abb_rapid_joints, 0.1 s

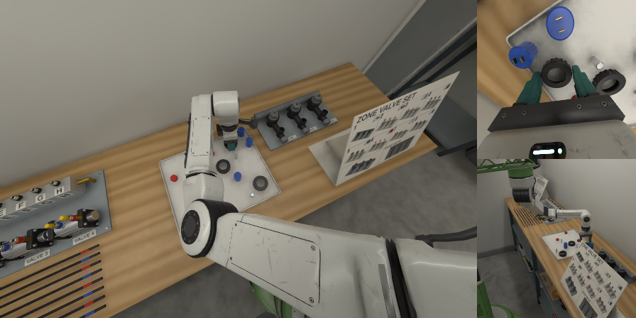R joints -58 49 87 83 -49 -87 -95, 794 46 30, 0 0 -100, -94 34 0, 60. Torso joints 593. Base. Head -28 68. Camera 492 168 629, 33 -18 -93, -47 -88 0
MoveAbsJ [-57.7,49.2,87.2,82.9,-49.2,-87.5,-95.1], vmax, fine, tool0;
g_MoveTo 60.0;
Set_torso [593.5];
Set_base [0.0,0.0,0.0];
Set_head [-28.0,68.0];

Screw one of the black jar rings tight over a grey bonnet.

g_MoveTo 22.6;
Set_head [-28.1,67.9];
